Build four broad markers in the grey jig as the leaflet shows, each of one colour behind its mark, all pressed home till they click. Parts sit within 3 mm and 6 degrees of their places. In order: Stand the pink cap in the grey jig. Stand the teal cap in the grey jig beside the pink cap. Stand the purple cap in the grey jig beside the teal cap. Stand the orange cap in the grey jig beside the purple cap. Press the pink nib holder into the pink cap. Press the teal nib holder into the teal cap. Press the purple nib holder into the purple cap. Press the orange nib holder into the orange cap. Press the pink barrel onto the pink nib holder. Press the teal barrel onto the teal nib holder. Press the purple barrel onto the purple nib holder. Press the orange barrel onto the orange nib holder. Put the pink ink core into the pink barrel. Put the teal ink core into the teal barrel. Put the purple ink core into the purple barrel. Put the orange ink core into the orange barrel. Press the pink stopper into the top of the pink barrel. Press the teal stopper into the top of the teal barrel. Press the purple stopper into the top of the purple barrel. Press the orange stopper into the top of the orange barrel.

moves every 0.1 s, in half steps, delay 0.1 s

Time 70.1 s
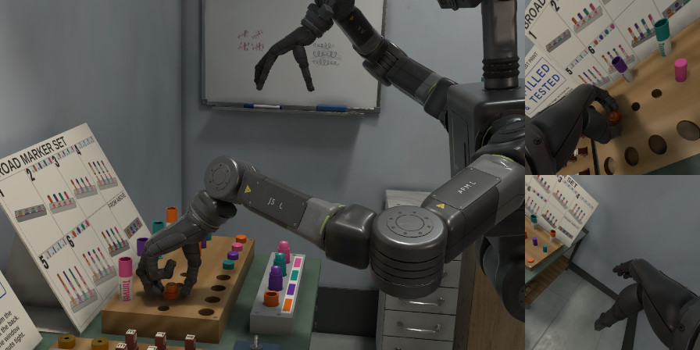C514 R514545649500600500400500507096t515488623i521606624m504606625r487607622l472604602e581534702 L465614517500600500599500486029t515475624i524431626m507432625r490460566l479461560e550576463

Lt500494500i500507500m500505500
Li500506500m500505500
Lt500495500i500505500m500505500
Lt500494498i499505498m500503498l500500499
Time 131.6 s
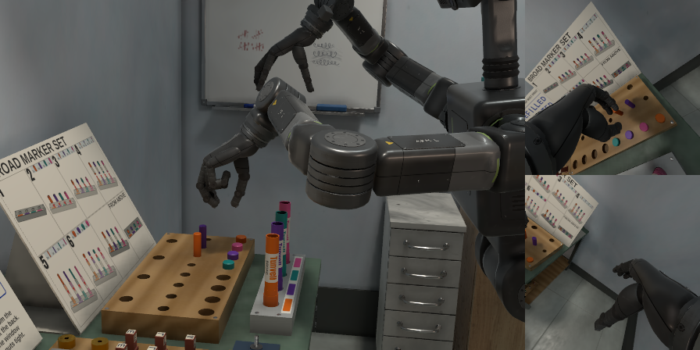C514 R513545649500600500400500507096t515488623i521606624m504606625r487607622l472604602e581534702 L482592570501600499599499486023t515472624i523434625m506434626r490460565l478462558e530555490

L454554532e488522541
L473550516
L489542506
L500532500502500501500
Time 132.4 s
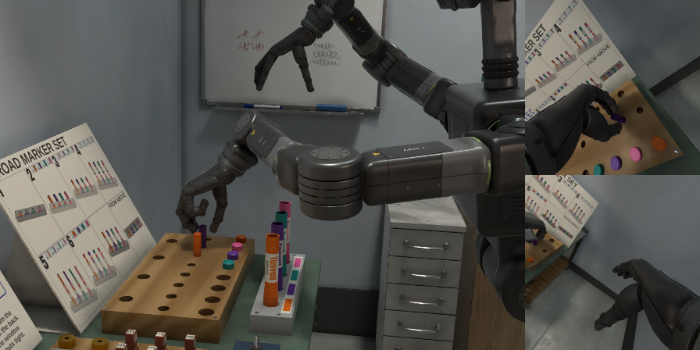C514 R513545649500600500400500507096t515488623i521606624m504606625r487607622l472604602e581535702 L473607577500600500599500486023t515472624i523434625m506434626r490460566l479461559e527563499

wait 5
Lt500498500i500503500m500503500
Lt500495500i500505500m500506500
hold
Lt500496500i500505500m500506500
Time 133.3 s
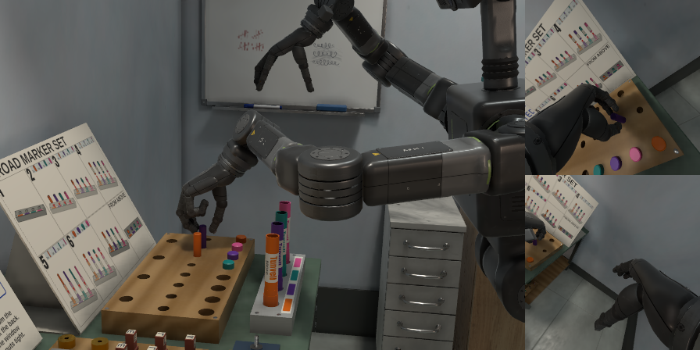C514 R513545649500600500400500507096t515488623i521606624m504606625r487607622l472604602e581535702 L473607577500600500599500486019t515470624i523436625m506437626r490460566l479461559e527563499

Lt500496500i500505500m500504500
Lt500496500
Lt500499500i500501500m500502499
Lt500497499i500501499m500503498r500499498l500499499
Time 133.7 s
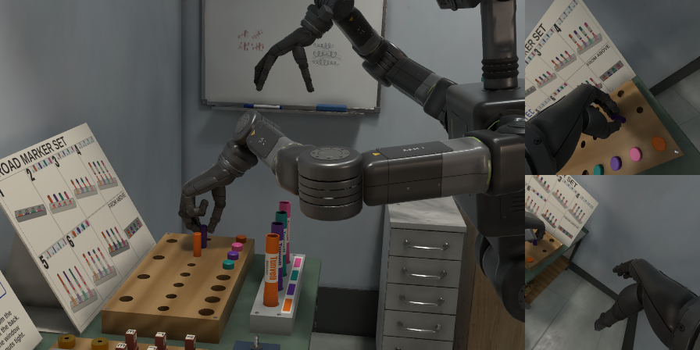C514 R513545649500600500400500507096t515488623i521606624m504606625r487607622l472604602e581535702 L473607577500600500599500486010t515466625i524442626m506442626r490460566l479461559e527563499

Lt500496498r500500497l500499498
L503490499t500493498i500503499m500505499l501500497
L503474499r500500497l501500498
L504448497r500500497l500500498
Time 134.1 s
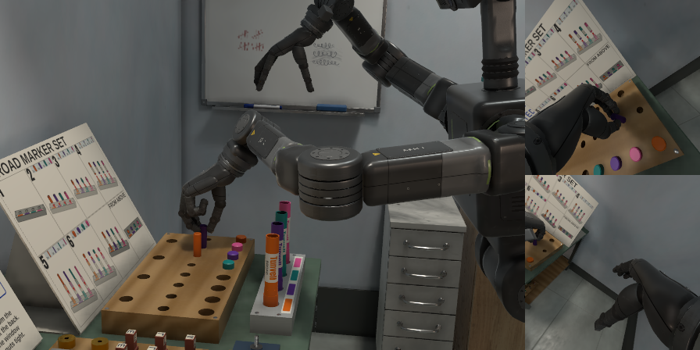C514 R513545649500600500400500507096t515488623i521606624m504606625r487607622l472604602e581535702 L473607577500600500599500486009t515466624i524442625m506442625r490460563l479461557e527562499

L505424494i499503499l500499498
L515408483t500493498m499505498r500499498e502450486
L529402465r500499498l500499498
L545408446
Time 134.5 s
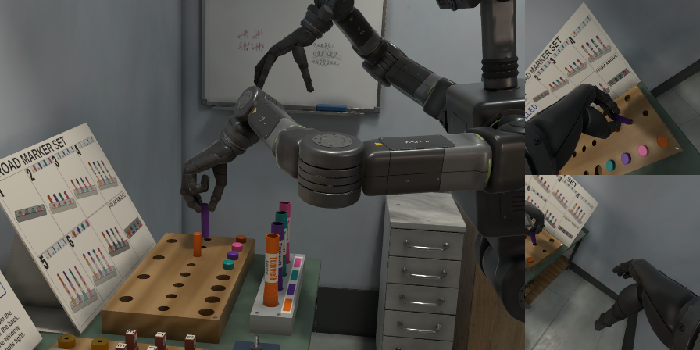C514 R513545649500600500400500507096t515488623i521606624m504606625r487607622l472604602e581535702 L474593575500600500599500486008t515466624i524443625m506443626r490460561l479460555e527556498

L557418429t501492498r500499498l500499498
L564434419r500499498
L568446415
L571458414t500492498i499504499r500499498e547482418
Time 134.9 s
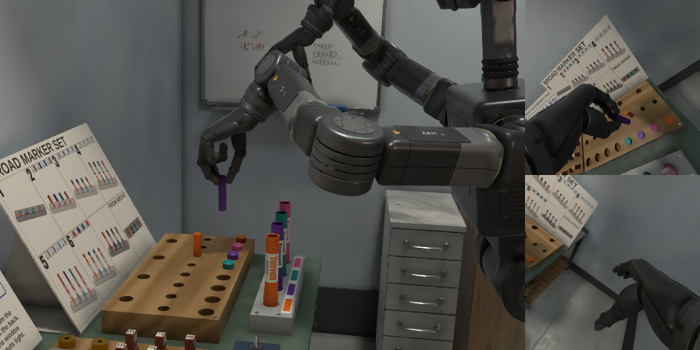C514 R513545649500600500400500507096t515488623i521606624m504606625r487607622l472604602e581535702 L484577563499600500599501486007t515465624i524443625m506443626r490458558l478459553e532549485

L574464411m500505497l500500499
L574474411
L569486418
L559496430
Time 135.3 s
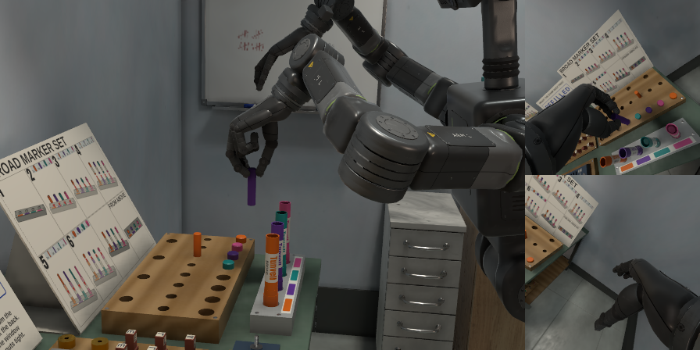C514 R514545649500600500400500507096t515488623i521606624m504606625r487607622l472604602e581534702 L499570545499600500599501486007t515465624i523443625m506444626r490458557l478459552e542546468

L545506446
L530514463
L515518483t500494499i500502500m500503499r500500501
L507514494l501500501
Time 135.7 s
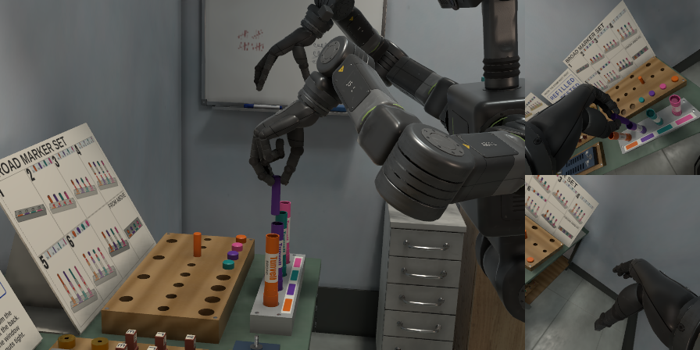C514 R513545649500600500400500507096t515488623i521606624m504606625r487607622l472604602e581535702 L508570534499600500599501486007t515466624i523443625m506444625r490458556l478459551e552548458

Lt499494498i500502499r500500502
Lt499495498l501500502
Lr500501502l500501502
hold
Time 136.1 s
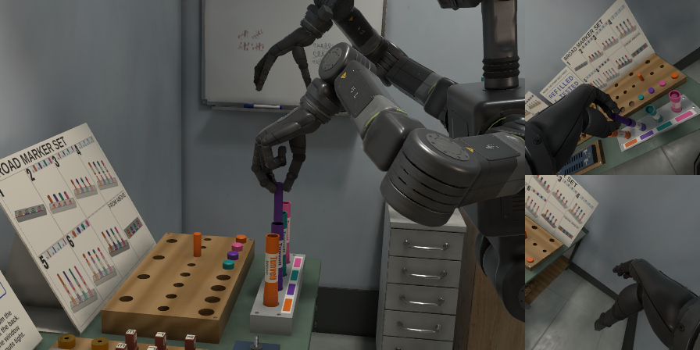C514 R513545649500600500400500507096t515488623i521606624m504606625r487607622l472604602e581535702 L509573533500600500599500486007t515466624i524443625m506443626r490458558l479459553e553549457

Lt500494498
hold
hold
L503500499
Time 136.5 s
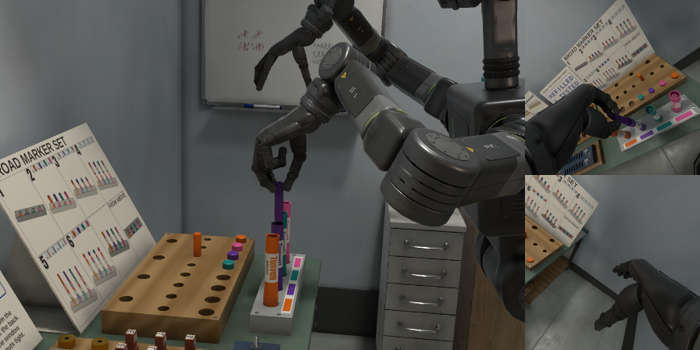C514 R513545649500600500400500507096t515488623i521606624m504606625r487607622l472604602e581534702 L509572533500600500599500486007t515466624i524443625m506443626r490459560l478460554e553549457

L502500501496500503500
L502504501
L502506501
L503510499
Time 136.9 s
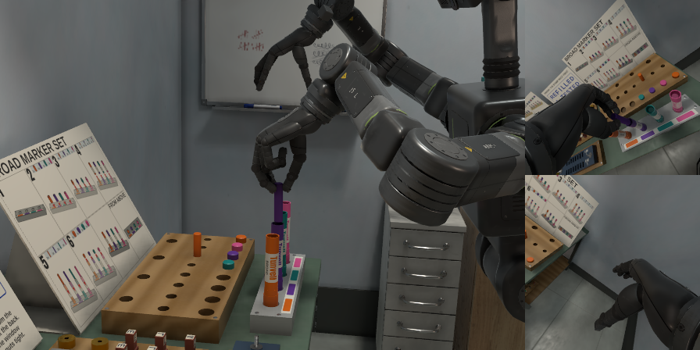C514 R513545649500600500400500507096t515488623i521606624m504606625r487607622l472604602e581534702 L509573533499600499599501486007t515466624i524443625m506443626r490459560l478460554e552549457

L503510499
L503508499
hold
hold
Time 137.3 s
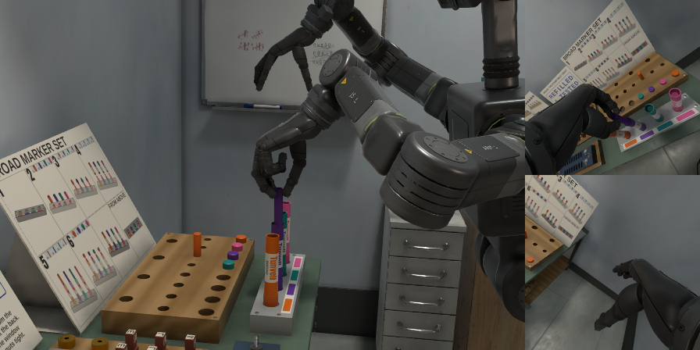C514 R513545649500600500400500507096t515488623i521606624m504606625r487607622l472604602e581535702 L509575533499600498599501486007t515466624i524443625m506443626r490459560l478460554e553550457

hold
L501508498
L503520499
L503534499
L503538499
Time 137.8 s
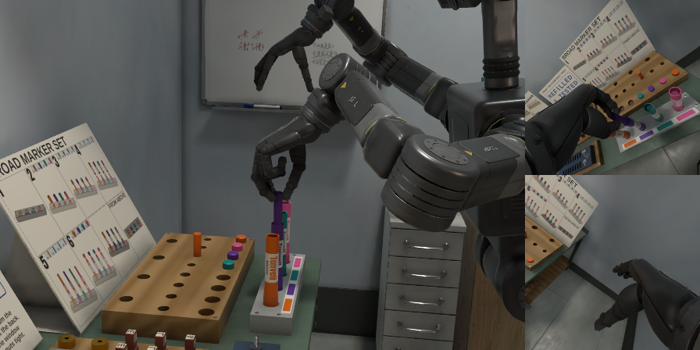C514 R513545649500600500400500507096t515488623i521606624m504606625r487607622l472604602e581535702 L509577533499600498599501486007t515466624i524443625m506443626r490459560l478460554e553551456

L503536499
L502530501e505510494
L502520501e504502495
L500510500t501496499
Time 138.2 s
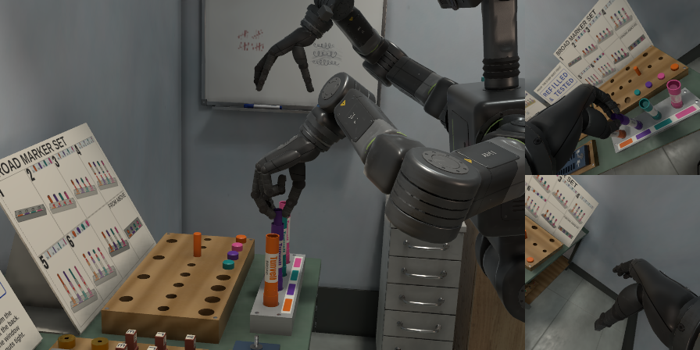C514 R513545649500600500400500507096t515488623i521606624m504606625r487607622l472604602e581535702 L509585533499600498599501486007t515466624i524443625m506443626r490459560l478460554e554554455

L501502498t500499500i500501500m500501500
R503498499 Lt500501500i500499500m500499500
Lt500501500i500498500m500498500
L502496501t500502500i500498500m500498500
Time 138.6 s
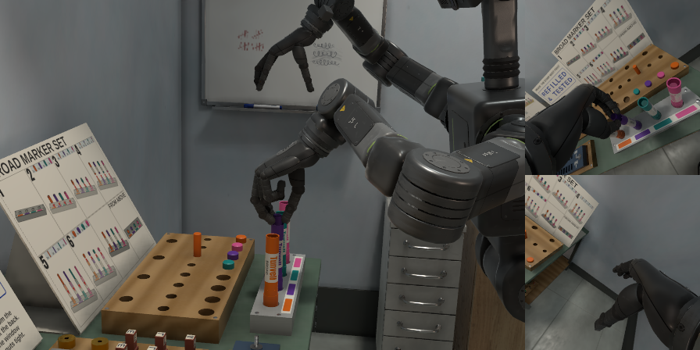C514 R513545649500600500400500507096t515488623i521606624m504606625r487607622l472604602e581534702 L508587533499600498599501486009t515467624i524443625m506443626r490459560l478460554e554554455

L498488504t500502500i500497500m500497500
L489478510t500506500i500494500m500493500r500500501l500500501
L469480528t500504500i500494500m500493499r500501503l500500502
L450490545r500502503
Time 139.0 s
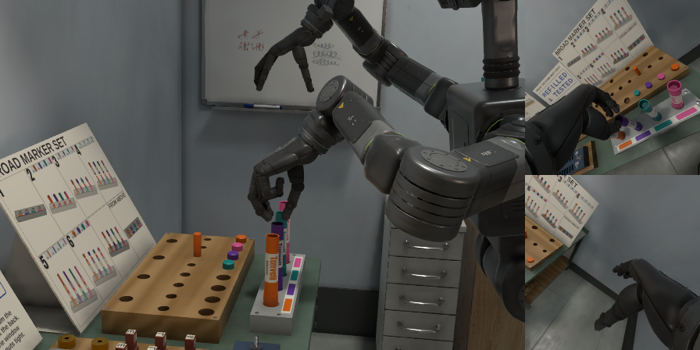C514 R513545649500600500400500507096t515488623i521606624m504606625r487607622l472604602e581534702 L507585534499600499599501486015t515469624i524439625m506439626r490459560l478460554e553554456

L433506559r500502503l500500502
L421516565502500501500i500499500r500500502
L420526568r500500502l500500502
L420530567502500501500e449510571
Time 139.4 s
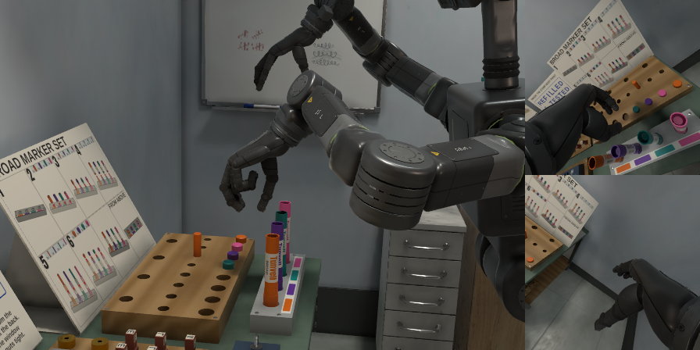C514 R513545649500600500400500507096t515488623i521606624m504606625r487607622l472604602e581534702 L494585545499600499599500486023t515472624i524435625m506434625r490461563l478460557e542554468

L424538564r500500502e456512570
L428544559502500501500l501501502e463518569
L439550551m500501500e472524560
L453554540
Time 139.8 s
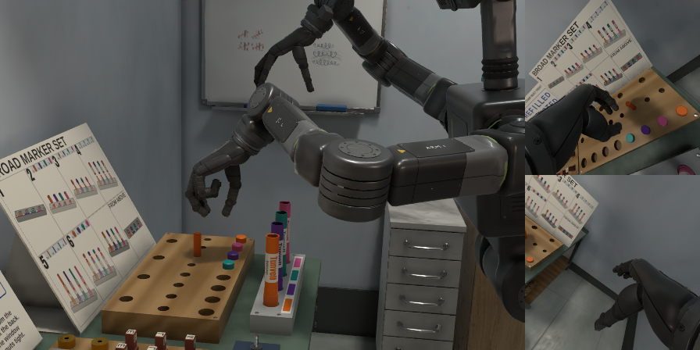C514 R513545649500600500400500507096t515488623i521606624m504606625r487607622l472604602e581534702 L478593559500600499599499486023t515472624i524434625m506434625r490460565l478460558e533557483

L472552522
L487544509
L497534501
L501522498
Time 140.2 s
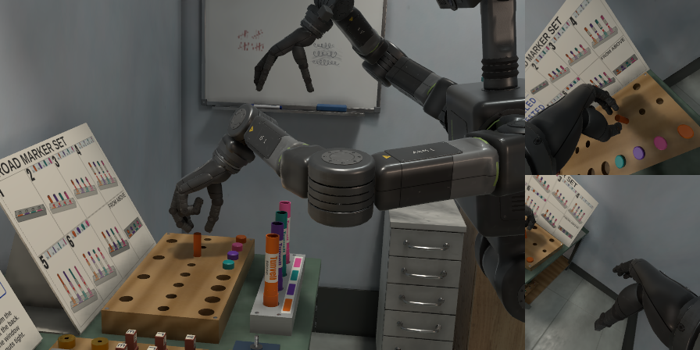C514 R513545649500600500400500507096t515488623i521606624m504606625r487607622l472604602e581535702 L471603565500600500599500486023t515472624i524434625m506434625r490460566l479461560e530562489

L502510496
hold
hold
hold
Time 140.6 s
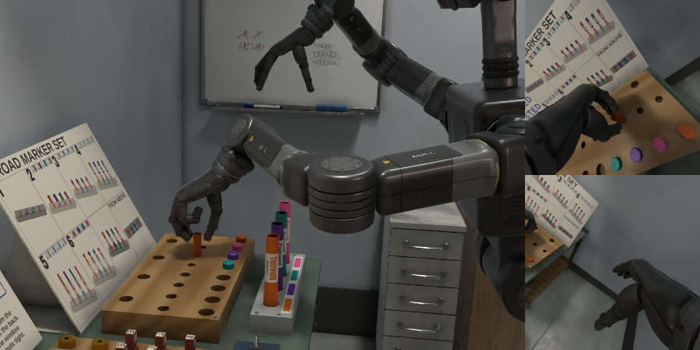C514 R514545649500600500400500507096t515488623i521606624m504606625r487607622l472604602e581535702 L471607565500600500599500486023t515472624i524434625m506435625r490460566l479461560e530564489

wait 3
L503498499t500495500i500504500m500505500
hold
Lt500495500i500505500m500505500
Lt500496500i500505500m500505500
Lt500496500i500505500
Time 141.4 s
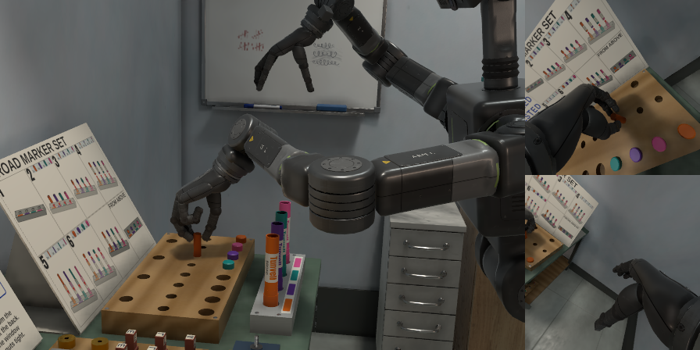C514 R513545649500600500400500507096t515488623i521606624m504606625r487607622l472604602e581535702 L471607565500600500599500486014t515468624i524438625m506439625r490460566l479461560e530564489

Lt500499500i500501500m500501500
Lt501495498i499501499m500502498r500499498l500500499
Lr500500497l500500497
Lt500494498i499502499m500504498
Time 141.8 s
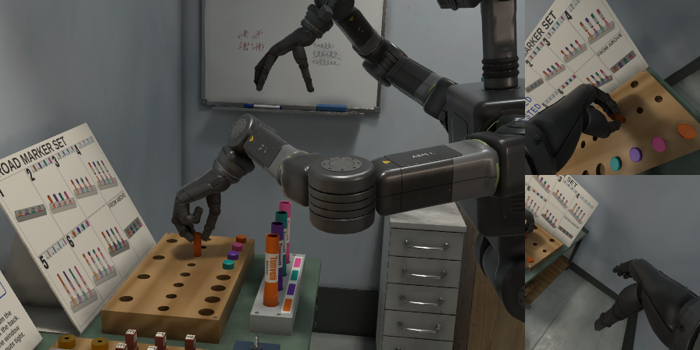C514 R513545649500600500400500507096t515488623i521606624m504606625r487607622l472604602e581535702 L471607565500600500599500486010t515466624i524442625m506441625r490460566l479461559e530564489

L504490497i500503500m500504499r500500497
L504476497r500500497l501499498
L504454497l501499498
L504434497
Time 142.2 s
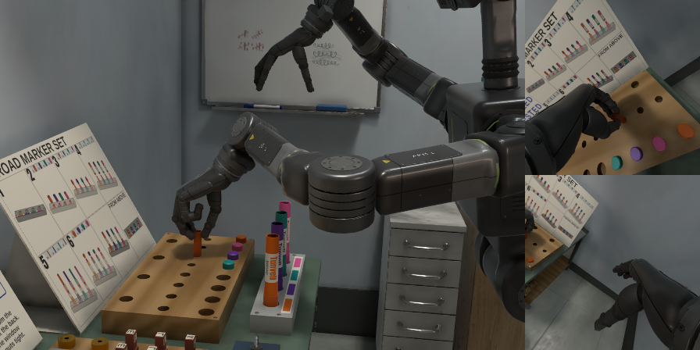C514 R513545649500600500400500507096t515488623i521606624m504606625r487607622l472604602e581535702 L472605565500600500599500486008t515465624i524442625m506441625r490460562l479461556e530563489

L510418487r499499499l500499498e500456491
L522408473e509452476
L535412452e518456457
L545420437t500495499r500499499
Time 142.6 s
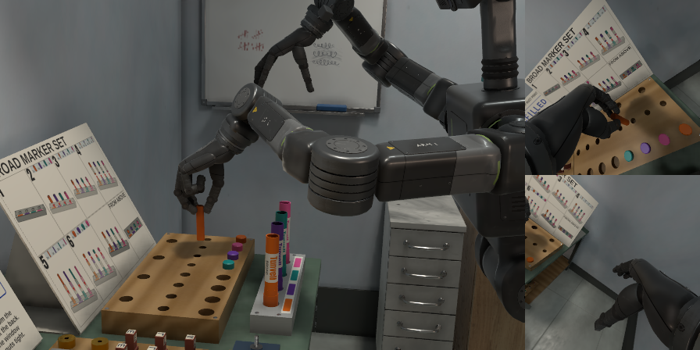C514 R513545649500600500400500507096t515488623i521606624m504606625r487607622l472604602e581535702 L473590562499600500599501486008t515465624i524443625m506442625r490459560l479459554e531556487

L552436427t500494499
L556442422t500493499m500504499r500499499
L562454419t500492498i499502499r500499498l500500499
L564462415i499503499m500505498
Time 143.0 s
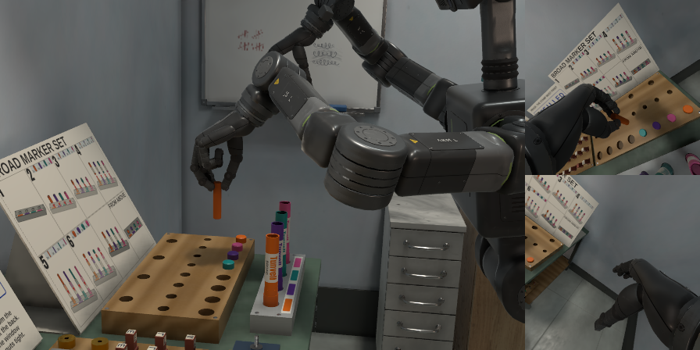C514 R513545649500600500400500507096t515488623i521606624m504606625r487607622l472604602e581535702 L483576549499600500599501486008t515465624i524443625m506441625r490459559l479459554e537550474

L565468413m500506498l500500498
L565476413r500499499e571494427
L563484417
L557490425
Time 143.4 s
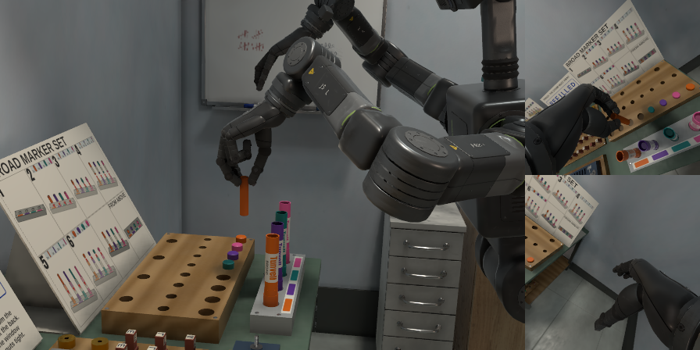C514 R513545649500600500400500507096t515488623i521606624m504606625r487607622l472604602e581535702 L496570532499600500599501486007t515465624i523443625m507442626r490458557l478459552e550549459

L547500438
L535508454
L522514471t500495498i500502499m499504498
L513516486r500501501l500500501
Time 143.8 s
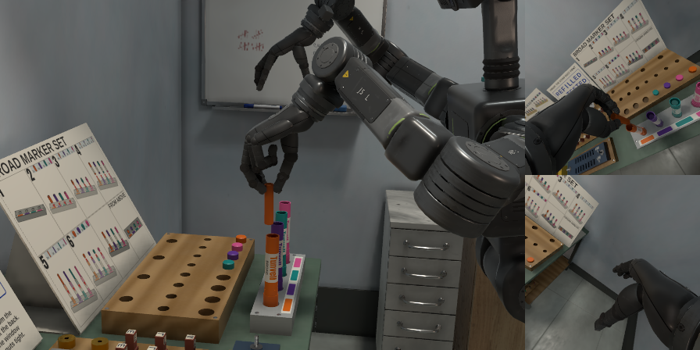C514 R514545649500600500400500507096t515488623i521606624m504606625r487607622l472604602e581535702 L505570518499600500599501486007t515465624i523443625m507442626r490457557l478459551e563550449

L506512496
L503506499501500498500t500494499l501500502
hold
hold
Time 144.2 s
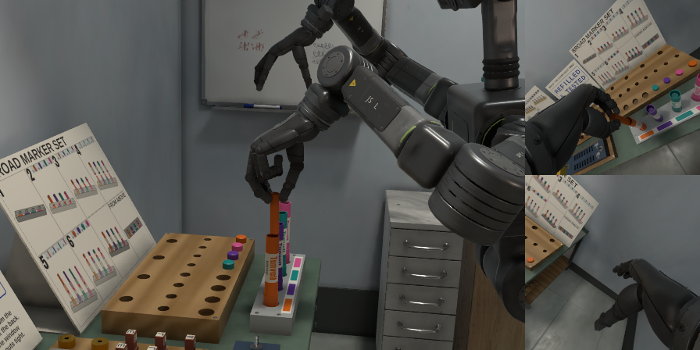C514 R513545649500600500400500507096t515488623i521606624m504606625r487607622l472604602e581535702 L507573517500600500599500486008t515465624i524443625m506442625r490458558l478459552e566551447

hold
hold
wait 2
L501496503497500501500
L499496506496500500500
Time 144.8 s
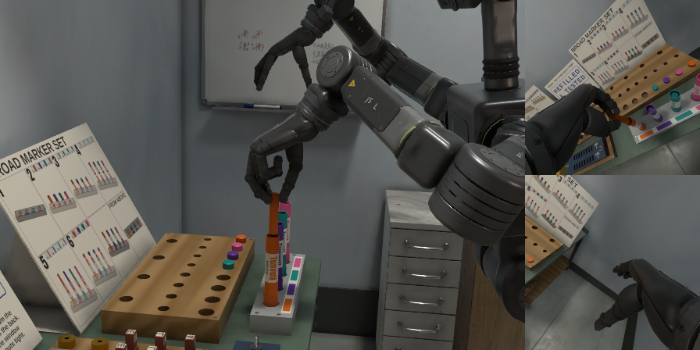C514 R513545649500600500400500507096t515488623i521606624m504606625r487607622l472604602e581535702 L507573517500600500599500486008t515465625i524443625m506442625r490458558l479459553e566551447

L499500506496500500500
L501504503
L502508501
L503508499
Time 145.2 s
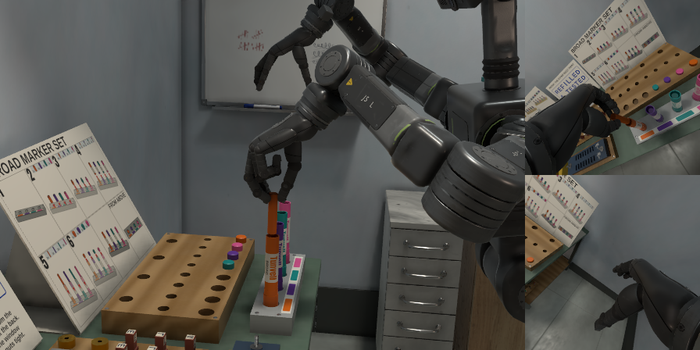C514 R513545649500600500400500507096t515488623i521606624m504606625r487607622l472604602e581535702 L506573517500600498599500486008t515465625i524443625m506442625r490458558l479459553e564551448

L503506499
L503506499
L502504501
L502502501
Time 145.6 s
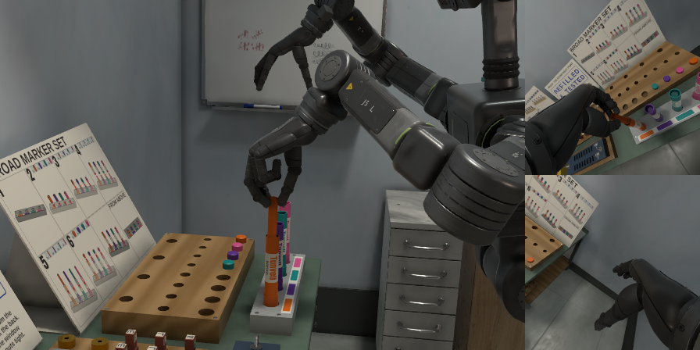C514 R513545649500600500400500507096t515488623i521606624m504606625r487607622l472604602e581535702 L506575517500600498599500486008t515465625i524443625m506442625r490458558l479459553e565552448

hold
hold
hold
L503508499
L503522499
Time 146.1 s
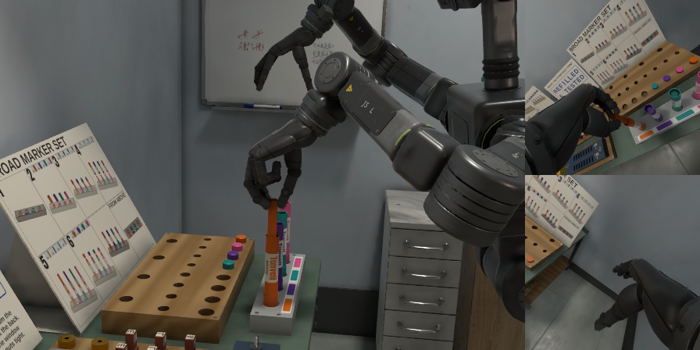C514 R513545649500600500400500507096t515488623i521606624m504606625r487607622l472604602e581535702 L506575517500600498599500486008t515465625i524443625m506442625r490458558l479459553e565552448

L503534499
L502538501
L502536501
L503530499
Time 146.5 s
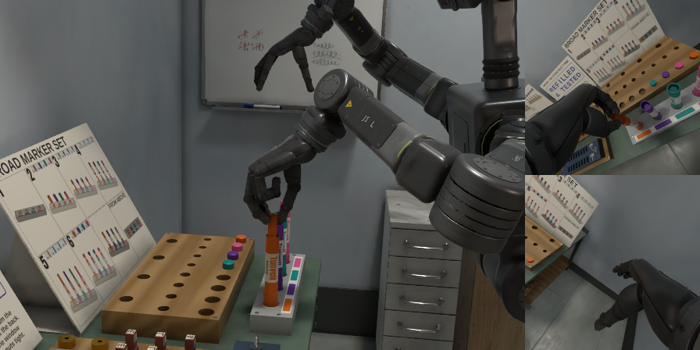C514 R513545649500600500400500507096t515488623i521606624m504606625r487607622l472604602e581535702 L506583517500600498599500486008t515465625i524443625m506442625r490458558l479459553e566554447

L503520499
L502510501t500495499i500501500m500503499r500500501
Lt500498500m500501500r500500501
Lt500501500i500499500m500499500r500500499
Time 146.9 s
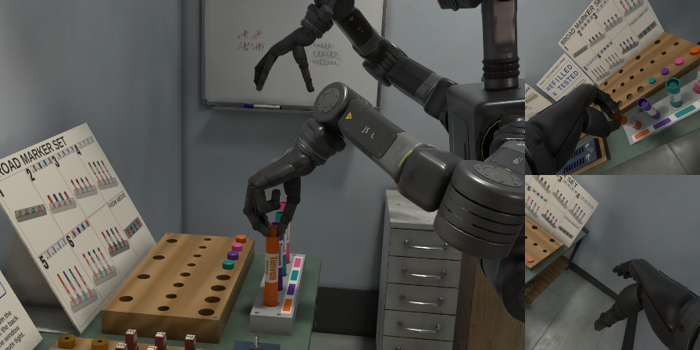C514 R513545649500600500400500507096t515488623i521606624m504606625r487607622l472604602e581535702 L506587517500600498599499486008t515465625i524443625m506442626r490458559l479459553e567556447

Lt500501500i500499500m500499500r500500499
Lt500499500i500501500m500501500
L498488508t500499500i500500499m500501500
L494480522t500503500i500497500m500497500
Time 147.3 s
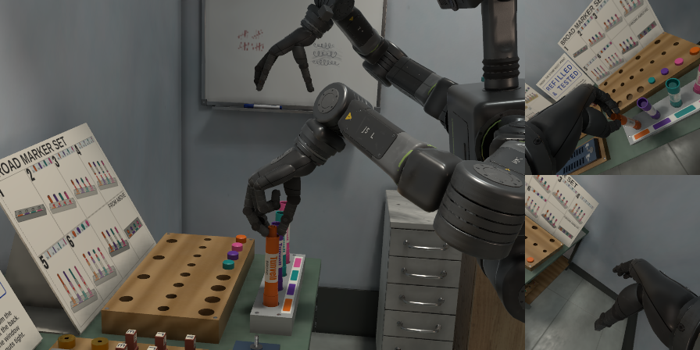C514 R513545649500600500400500507096t515488623i521606624m504606625r487607622l472604602e581535702 L506587518500600498599499486010t515466625i524442625m506441626r490458558l479459553e567556447

L487480551t500510499i500490500m500490499r500500502l500500502e448486531
L479488578t500511499i500489501m500488499r500501504l500502503
L474494598t500507499i500493500m500493499
L470502607502500501500t500502500i500497500r499500503l500501504
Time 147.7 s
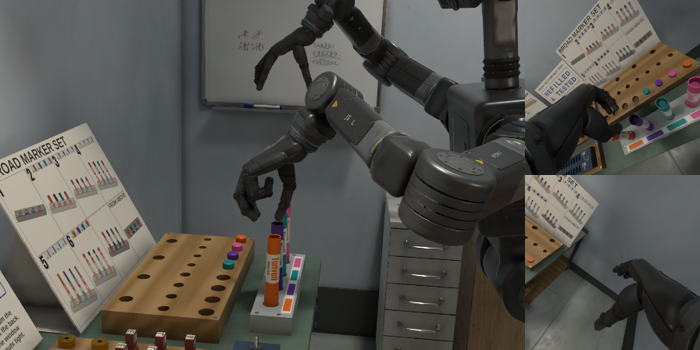C514 R514545649500600500400500507096t515488623i521606624m504606625r487607622l472604602e581535702 L503584529500600498599500486028t515475624i524433625m506431625r490459561l479460556e557554453

L471512610r499500503
L472520608r500500502
L473530605502500501500r500500502e436508589
L474540598
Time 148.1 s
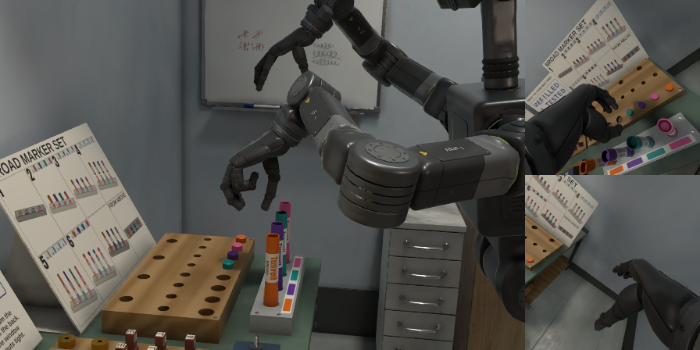C514 R513545649500600500400500507096t515488623i521606624m504606625r487607622l472604602e581535702 L497587552500600499599499486030t515476624i524432625m506431625r490459564l478461559e540555470

L476556590r500500502l501500501
L478570580r500501501
L484576559
L490576540
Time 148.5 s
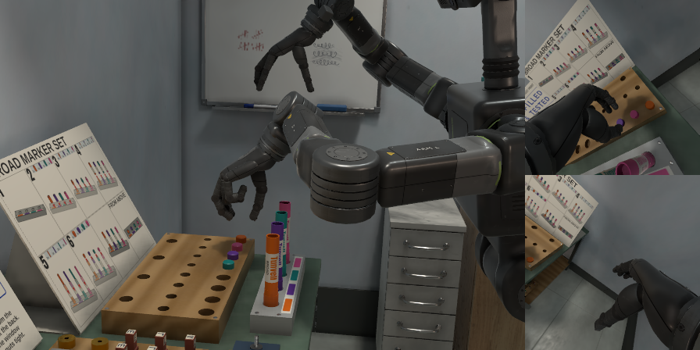C514 R513545649500600500400500508096t515488623i521606624m504606625r487607622l472604602e581534702 L492599570501600499599499486030t515476625i524432625m506431625r490460566l479461560e531560487

L495568520e497532516
L498554508
L500536500
L503522499502500501500
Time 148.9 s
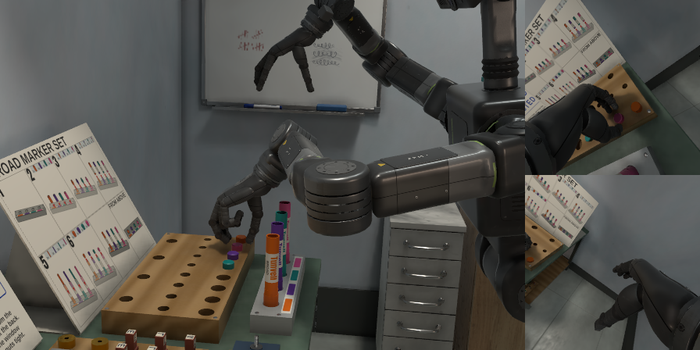C514 R514545649500600500400500507096t515488623i521606624m504606625r487607622l472604602e581535702 L490612574500600499599500486030t515476625i524432625m506431625r490460566l479461560e530566492

L501510498
hold
hold
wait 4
L502498496t500494500i500504500m501504500
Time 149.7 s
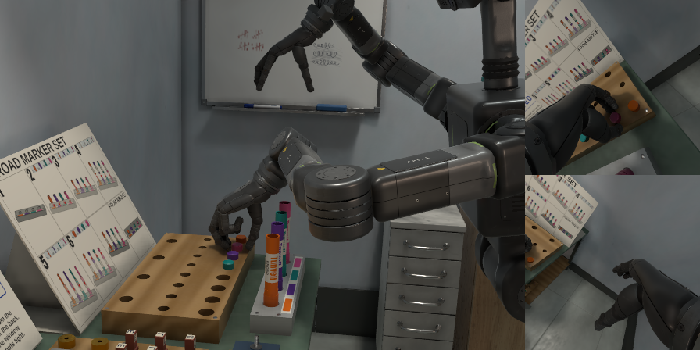C514 R513545649500600500400500507096t515488623i521606624m504606625r487607622l472604602e581535702 L490614574500600500599500486030t515476625i524432625m506431625r490460566l479461560e530568492

hold
Li500504500m500504500
L501498498t500495500i500504500m500504500
Lt500496500i500504500m500504500
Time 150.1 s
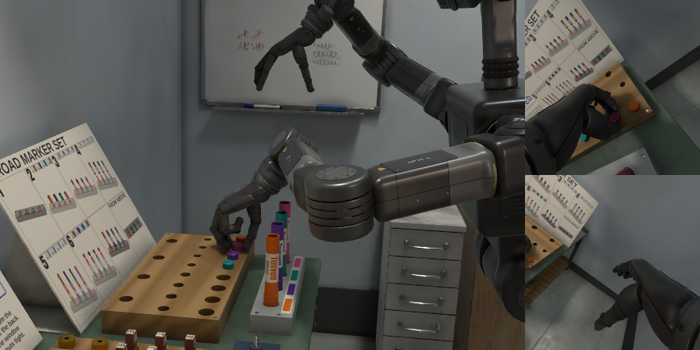C514 R513545649500600500400500507096t515488623i521606624m504606625r487607622l472604602e581535702 L490614574500600500599500486020t515470625i524436625m506435625r490460566l479461560e530568492

Lt500495500i500505500m500504500
Lt500500499i500505500m500499500
Lt501489497i499504499m500504499r500500499l500500499
Lt502478492i498508497m499509496r500500497l500500497
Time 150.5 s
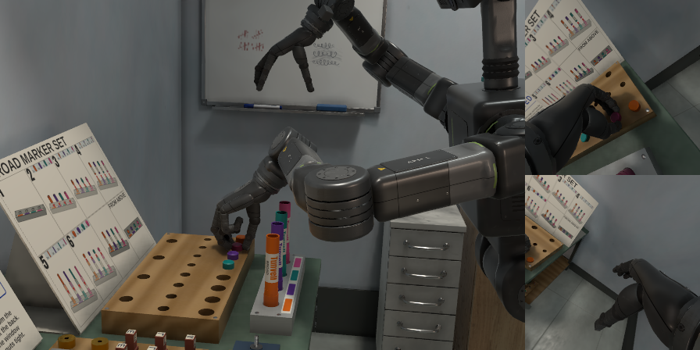C514 R513545649500600500400500507096t515488623i521606624m504606625r487607622l472604602e581535702 L490614574500600500599500486017t515470625i525439626m506436625r490460566l479461560e530568492

L501490498t502481494i498506497m499508497
L502476496t502481494i498508497m499508497r500500497
L504452497t502481493m500509496r500500497l501499497
L509430495
